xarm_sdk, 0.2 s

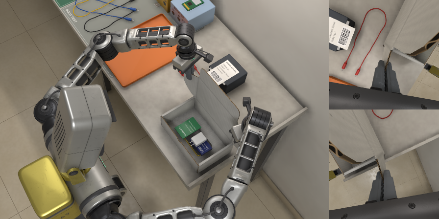R 560 -162 199, 4 17 -98, 98 -20 0, 2. L 553 141 199, 5 -17 -98, -97 -25 0, 2. Base. Camera 39 -503 1450, 25 40 -88, 85 -53 0
right.set_servo_cartesian([560.3, -161.5, 198.7, 180.0, -10.0, 78.5])
right.set_gripper_position(17)
left.set_servo_cartesian([553.1, 141.5, 199.5, -180.0, -10.1, -75.3])
left.set_gripper_position(17)
base.move(0.0, 0.0, 0.0)

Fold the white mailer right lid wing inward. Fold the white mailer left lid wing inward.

right.set_servo_cartesian([553.9, -159.6, 198.7, 180.0, -10.0, 68.4])
right.set_gripper_position(1)
left.set_servo_cartesian([547.1, 139.2, 199.5, -180.5, -9.9, -65.8])
left.set_gripper_position(3)
base.move(0.1, 0.0, 0.0)
